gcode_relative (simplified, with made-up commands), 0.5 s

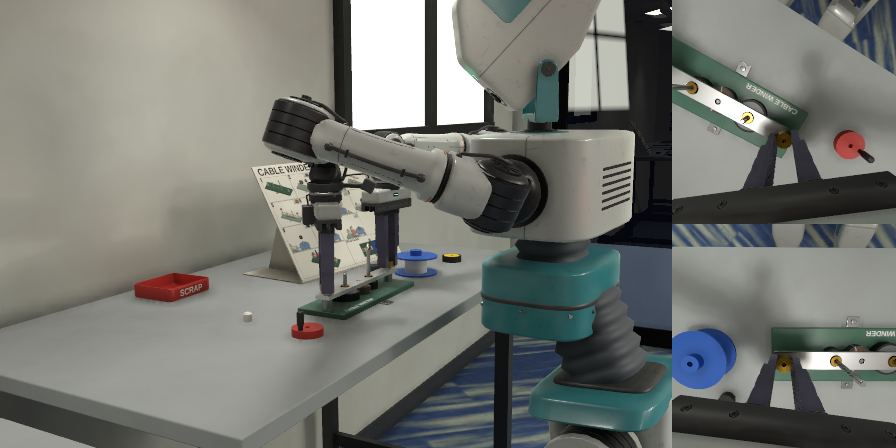R 456 -109 58, 0 0 -100, 5 100 0, 24. L 433 150 58, 0 0 -100, -68 74 0, 24. Base. Camera -409 1271 394, 58 -80 -15, -81 -59 -2

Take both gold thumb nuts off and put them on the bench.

T1 G91 G1 X-0.2 Y0.1 Z2.3 A0.0 B0.0 C49.8 S0.0
T2 G91 G1 X0.2 Y-0.1 Z1.2 A-0.1 B0.0 C48.9 S0.0
